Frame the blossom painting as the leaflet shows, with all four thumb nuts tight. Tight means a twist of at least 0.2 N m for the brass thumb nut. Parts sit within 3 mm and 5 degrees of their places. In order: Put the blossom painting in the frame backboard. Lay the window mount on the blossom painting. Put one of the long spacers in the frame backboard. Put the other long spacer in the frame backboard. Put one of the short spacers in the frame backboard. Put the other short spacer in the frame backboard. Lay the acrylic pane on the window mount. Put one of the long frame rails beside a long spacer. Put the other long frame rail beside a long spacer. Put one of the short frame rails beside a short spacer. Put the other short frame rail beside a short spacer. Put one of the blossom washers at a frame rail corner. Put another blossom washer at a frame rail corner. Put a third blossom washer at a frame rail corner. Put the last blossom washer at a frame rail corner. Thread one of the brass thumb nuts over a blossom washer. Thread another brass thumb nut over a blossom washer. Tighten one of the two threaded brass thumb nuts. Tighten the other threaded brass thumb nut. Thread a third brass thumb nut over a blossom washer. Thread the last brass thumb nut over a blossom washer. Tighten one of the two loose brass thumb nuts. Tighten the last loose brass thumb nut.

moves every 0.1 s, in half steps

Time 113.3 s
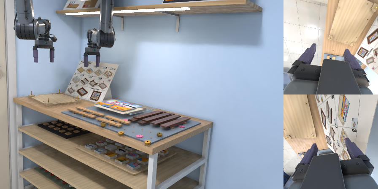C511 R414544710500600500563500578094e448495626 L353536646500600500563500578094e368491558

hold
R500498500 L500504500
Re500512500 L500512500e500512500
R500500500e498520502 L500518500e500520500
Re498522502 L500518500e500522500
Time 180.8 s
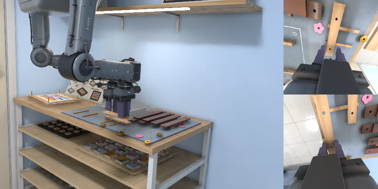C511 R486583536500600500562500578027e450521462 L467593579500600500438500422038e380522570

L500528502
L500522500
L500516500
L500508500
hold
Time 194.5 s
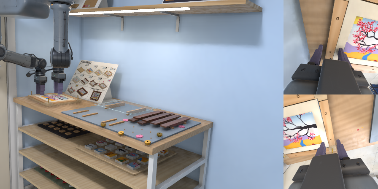C511 R373584651500600500570500429038e404522566 L326597700501600499570499429060e294522618

L500500500
hold
hold
hold
hold
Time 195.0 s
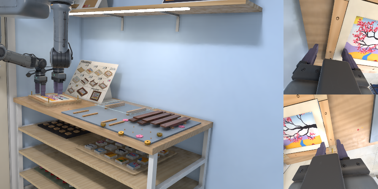C511 R373584651500600500570500429038e404522566 L326597700500600500570500429080e294522618

L500492500
L500478500
L500460496
L497442492
L488446475
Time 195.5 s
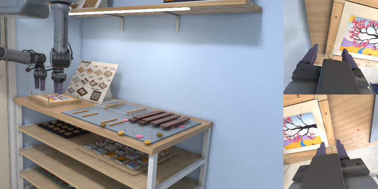C511 R373584651500600500570500429038e404522566 L325588699500600500570500429080e295522615

L475468452
L470488440
L474498446
L480500463
L488500475
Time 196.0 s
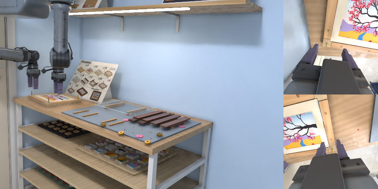C511 R373584651500600500570500429038e403522566 L318584686500600500570500429080e292521601

L493500485
L496500494
hold
hold
hold
B502495500
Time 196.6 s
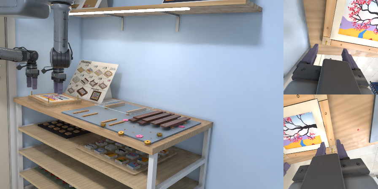C511 R373584651500600500570500429038e404522566 L318584684500600500570500429080e292520599

B506487500
B510477500
B514468500
B518460500
B521454500
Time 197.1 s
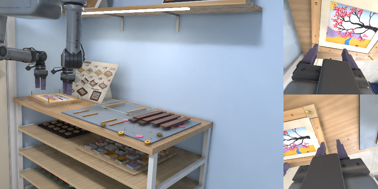C511 R391584650500600500570500429038e419522566 L335584683500600500570500429080e307520598

B523448500
B525444500
B527441500
B528439500
B527439500
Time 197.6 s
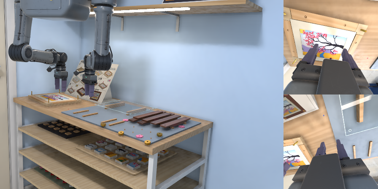C511 R423584649500600500570500429038e453522564 L367584682500600500570500429080e341520596

B526441500
B525444500
B523448499
B521453499
B518460500
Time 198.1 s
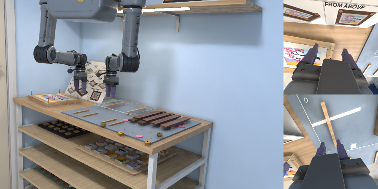C511 R459584647500600500570500428038e486522562 L403584680500600500570499429080e374520595

B515468500
B511476500
B507485500
hold
hold
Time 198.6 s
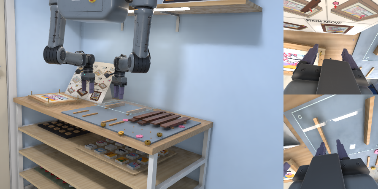C511 R469584647500600500570500428038e499522562 L414584680500600500570499429080e387520594

hold
hold
hold
hold
hold
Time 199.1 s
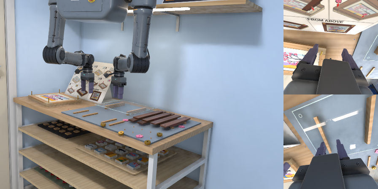C511 R468584647500600500570500428038e498522562 L413584680500600500570500429080e386520594

R513500491500488500540 L508500497500488500500
R527500480500472500540 L521500491500472500500
R547500463500454500540 L535500484500454500500
R559500454500438500540 L546500479500438500500
R568502446500428500527 L552500477500430500500
